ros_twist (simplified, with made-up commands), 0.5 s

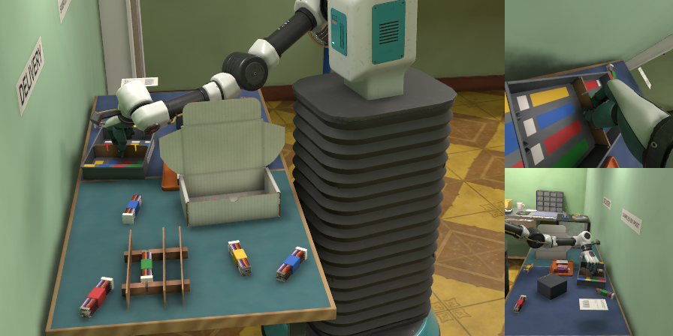R 642 -171 21, -9 -5 -99, 27 -96 3, 0, tips 21 45 122, 16 56 127, 4 48 122, -10 40 61, -21 38 54. Base. Camera 953 1617 881, -32 -83 -46, -93 36 -1

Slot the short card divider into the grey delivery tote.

twist: {linear: {x: -0.016, y: 0.004, z: 0.001}, angular: {x: 0.00, y: 0.00, z: 0.00}}
gripper: {position: 0.000}
thumb: {thumb_x: 0.000, thumb_y: 0.000, thumb_z: 0.000}
index: {index_x: 0.000, index_y: 0.000, index_z: 0.000}
middle: {middle_x: 0.000, middle_y: 0.000, middle_z: 0.000}
ring: {ring_x: 0.000, ring_y: 0.000, ring_z: 0.000}
little: {little_x: 0.000, little_y: 0.000, little_z: 0.000}
cmd_vel: {linear: {x: 0.000, y: 0.000}, angular: {z: 0.000}}
